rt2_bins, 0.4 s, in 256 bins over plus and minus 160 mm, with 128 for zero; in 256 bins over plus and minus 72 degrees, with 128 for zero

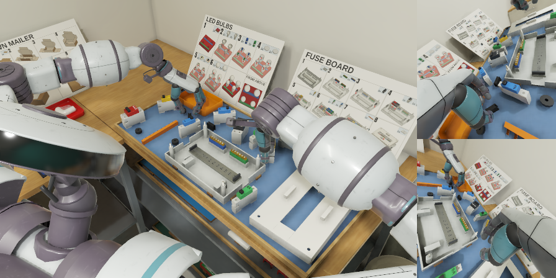R 643 -182 160, 0 0 -100, 97 26 0, 21, tips 21 37 153, 34 78 155, 9 79 154. L 851 197 64, 0 0 -100, -46 89 0, 29, tips 21 -33 153, 34 -82 154, 9 -82 154. Camera -44 -398 824, 66 38 -65, 46 -89 -6

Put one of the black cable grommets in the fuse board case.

0 128 128 128 128 128 128 210 128 128 128 128 128 128 128 128 128 128 128 109 128 128 129 207 128 125 128 128 130 128 128 132 128
